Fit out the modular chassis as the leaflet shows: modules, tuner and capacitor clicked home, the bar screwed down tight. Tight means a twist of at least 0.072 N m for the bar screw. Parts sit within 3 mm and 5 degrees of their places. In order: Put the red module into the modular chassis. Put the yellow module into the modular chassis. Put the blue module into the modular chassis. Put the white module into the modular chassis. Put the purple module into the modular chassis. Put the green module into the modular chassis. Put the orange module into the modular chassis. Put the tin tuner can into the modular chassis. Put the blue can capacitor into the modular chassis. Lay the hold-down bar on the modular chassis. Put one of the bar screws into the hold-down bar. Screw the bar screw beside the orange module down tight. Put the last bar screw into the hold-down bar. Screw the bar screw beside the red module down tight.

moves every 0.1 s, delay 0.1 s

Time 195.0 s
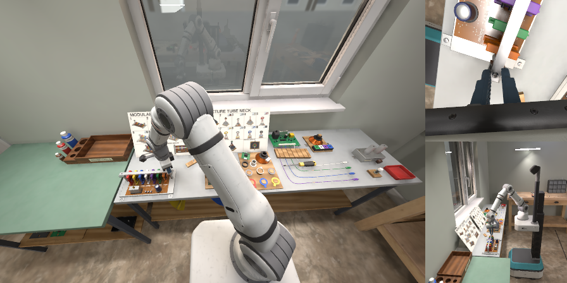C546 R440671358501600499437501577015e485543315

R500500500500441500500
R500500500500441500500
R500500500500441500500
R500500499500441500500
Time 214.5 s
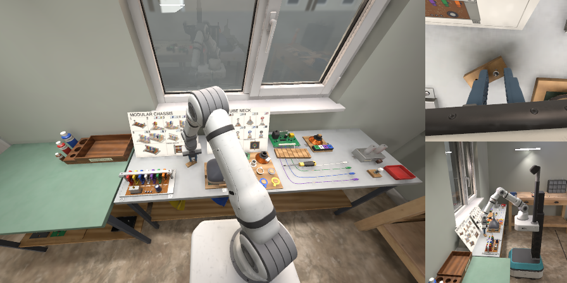C546 R469689388500600500598500521022e496556338

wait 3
R500499500500500500478
hold
hold
R500500500
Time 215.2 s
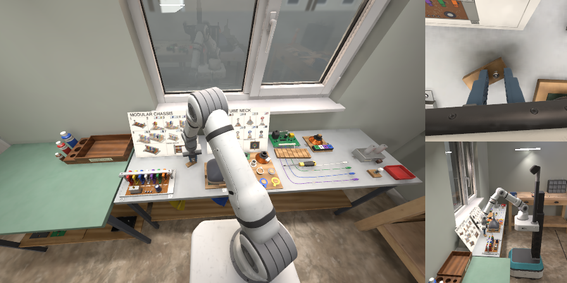C546 R469690388500600500598500520017e496556338

hold
hold
R500498500
R500495500
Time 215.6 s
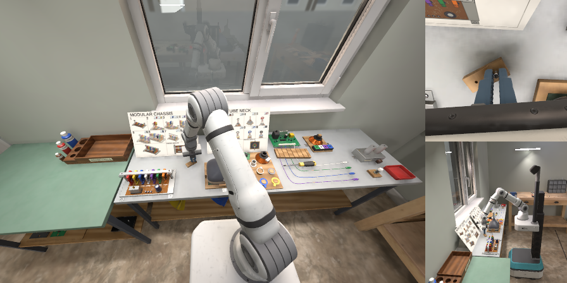C546 R469689388500600500598500520008e496556338

R500490500
R500486499
R500483499
R500482500
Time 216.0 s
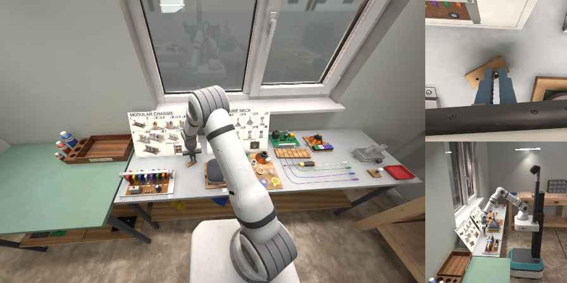C546 R469685388500600500598500520008e497553336

R500487500
R500493500
hold
hold
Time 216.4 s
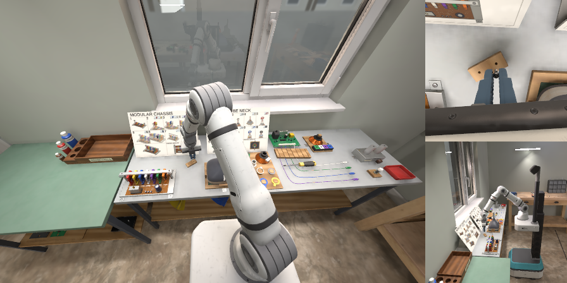C546 R469681388500600500598500520008e498551334

hold
R499487499500495500500
R495472498501489500500
R481462493504476501500
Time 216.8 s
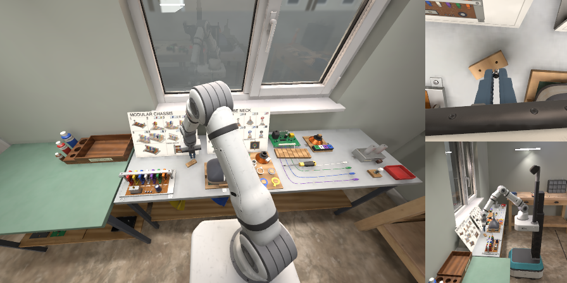C546 R468676388500600501596500527008e499548332

R465464488507463502500
R454474485509455503500
R451484485511452503500
R453492485512452502500
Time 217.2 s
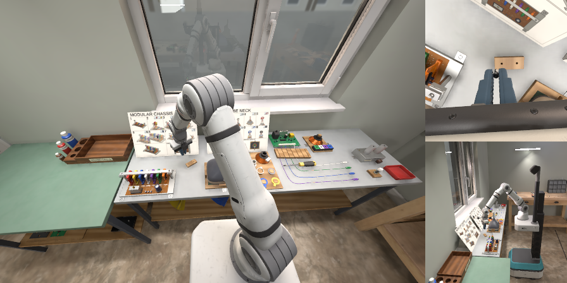C546 R451664383493599511566496575008e495541322

R454495486514452501500
R456496486514452500500
R458495487514452499500
R459495486514453497500
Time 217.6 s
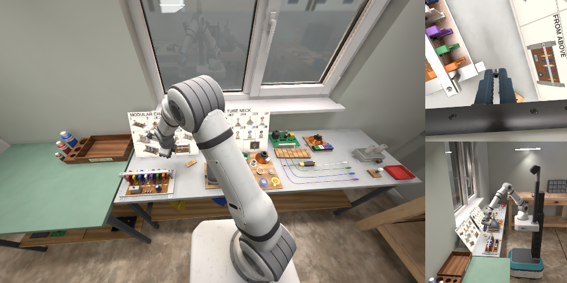C546 R433663377482596521504479598008e490540316

R459496486513453496500
R459496485512452493500
R460497485510452491500
R461497484508452488500
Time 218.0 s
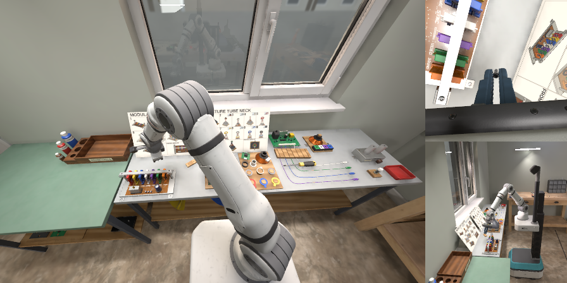C546 R417661371475594522441467574008e483542312

R461497484507453487500
R461497483504453486500
R460497482502452485500
R458497481500452485500
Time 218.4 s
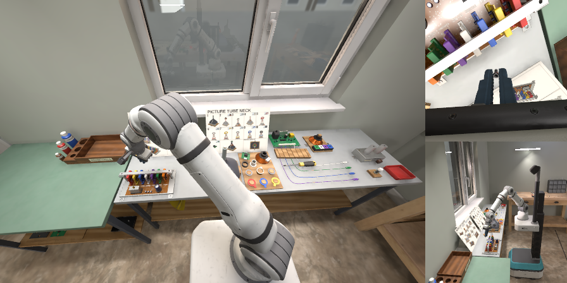C546 R401660364482598513403480517008e474550311

R456497480498453485500
R452499479496455486500
R451502479496458488500
R462511484497469493500
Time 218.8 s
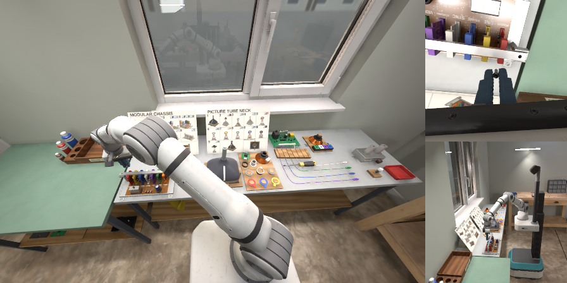C546 R382660355498600502411499455008e459567311

R478516491499481497500
R492512497499492500500
R497504499
hold
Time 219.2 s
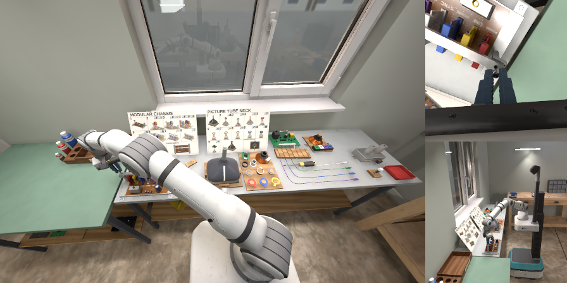C546 R376664353500600500420500441008e454576311

hold
R500505501
R500509502
hold
R500502501
